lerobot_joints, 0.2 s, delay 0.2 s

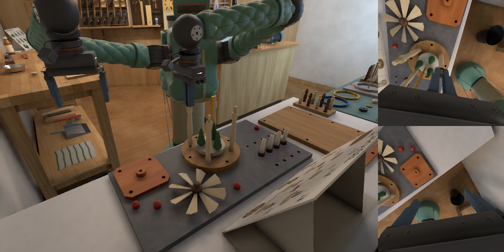R joints 117 57 -100 85 -77 104 -152, 816 -490 1071, 0 0 -100, 0 -100 0, 110. L joints 118 6 -106 79 119 -84 -1, 786 -187 1016, 0 0 -100, -93 -36 0, 9. Torso joints 471. Camera 1395 -320 1287, -85 18 -50, 22 98 -2
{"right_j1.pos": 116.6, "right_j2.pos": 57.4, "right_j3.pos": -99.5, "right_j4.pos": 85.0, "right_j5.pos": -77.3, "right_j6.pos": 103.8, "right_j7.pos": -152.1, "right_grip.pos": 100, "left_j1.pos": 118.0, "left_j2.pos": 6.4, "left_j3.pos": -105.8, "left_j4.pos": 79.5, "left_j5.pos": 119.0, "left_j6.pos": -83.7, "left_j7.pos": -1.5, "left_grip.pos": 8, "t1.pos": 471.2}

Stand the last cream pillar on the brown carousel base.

{"right_j1.pos": 116.6, "right_j2.pos": 57.4, "right_j3.pos": -99.5, "right_j4.pos": 85.0, "right_j5.pos": -77.3, "right_j6.pos": 103.8, "right_j7.pos": -152.1, "right_grip.pos": 100, "left_j1.pos": 117.6, "left_j2.pos": 6.4, "left_j3.pos": -105.9, "left_j4.pos": 79.7, "left_j5.pos": 118.7, "left_j6.pos": -83.5, "left_j7.pos": -1.4, "left_grip.pos": 0, "t1.pos": 471.2}
